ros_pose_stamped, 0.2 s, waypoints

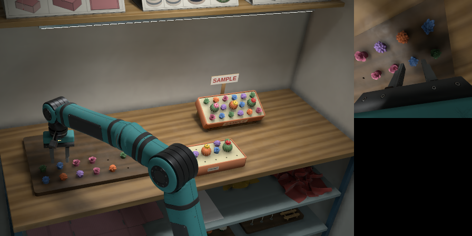R 685 465 62, 0 0 -100, -1 100 0, 43. Base. Camera -756 440 1190, 81 -24 -54, -22 -97 10
pose: {position: {x: 0.6850, y: 0.4647, z: 0.0620}, orientation: {x: 0.004, y: -1.000, z: 0.000, w: 0.001}}
gripper: {position: 0.0427}
base: {forward: 0.0000, left: 0.0000, turn_left: 0.000}

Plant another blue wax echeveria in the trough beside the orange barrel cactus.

pose: {position: {x: 0.6860, y: 0.4646, z: 0.0433}, orientation: {x: 0.004, y: -1.000, z: 0.000, w: 0.001}}
gripper: {position: 0.0397}
base: {forward: -0.0001, left: 0.0000, turn_left: 0.000}
